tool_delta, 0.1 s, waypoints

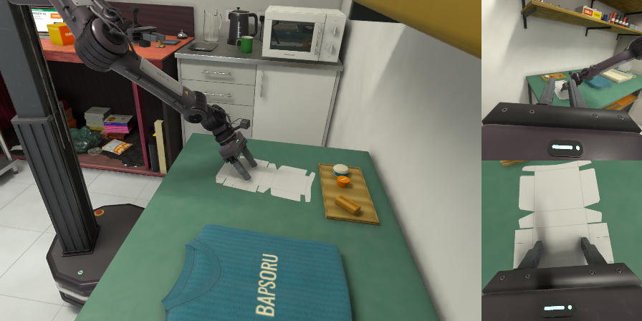R 54 552 817, 59 78 -18, -30 0 -95, 70. L -298 226 1193, 77 0 -64, -64 0 -77, 24. Base. Camera 568, 2 53 84, 100 -4 0

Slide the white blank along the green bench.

R447509469501500497499 L500501500500499499500 B500500500
